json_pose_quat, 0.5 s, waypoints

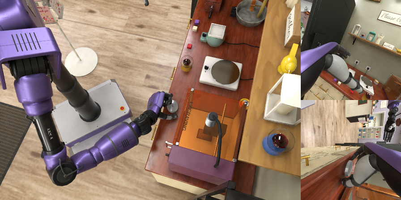R 573 -529 903, 71 -18 -68, 24 97 0, 77, tips 27 11 218, 27 152 219, 11 76 130, -17 70 115, -37 69 105. L 811 50 1248, 14 -92 -36, -95 -2 -32, 168, tips 26 18 216, 37 -182 218, 7 -183 219, -22 -184 213, -49 -181 180. Camera 294 -1059 2464, 11 37 -92, 89 -46 -8
{"right": {"position": [0.573, -0.529, 0.903], "rotation": [0.396, 0.113, 0.910, -0.048], "gripper": 0.077, "thumb": [0.027, 0.011, 0.218], "index": [0.027, 0.152, 0.219], "middle": [0.011, 0.076, 0.130], "ring": [-0.017, 0.070, 0.115], "little": [-0.037, 0.069, 0.105]}, "left": {"position": [0.811, 0.050, 1.248], "rotation": [0.288, 0.523, -0.637, 0.488], "gripper": 0.168, "thumb": [0.026, 0.018, 0.216], "index": [0.037, -0.182, 0.218], "middle": [0.007, -0.183, 0.219], "ring": [-0.022, -0.184, 0.213], "little": [-0.049, -0.181, 0.180]}}

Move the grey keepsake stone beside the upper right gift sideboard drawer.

{"right": {"position": [0.572, -0.530, 0.904], "middle": [0.011, 0.076, 0.129], "ring": [-0.017, 0.070, 0.116]}}
